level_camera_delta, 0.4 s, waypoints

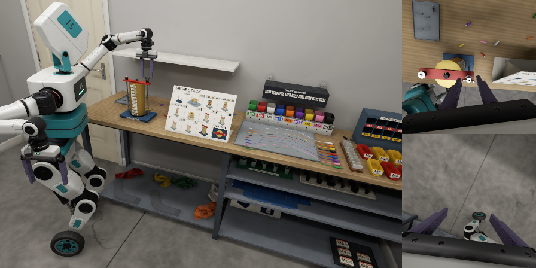R -601 713 847, 0 100 0, -100 0 1, 128. L -322 441 1620, 0 100 0, 100 0 -7, 46. Base. Camera 750, 3 46 89, 100 -7 0

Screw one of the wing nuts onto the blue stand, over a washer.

R500499500500500500500 L499499500500398500500 B500500500
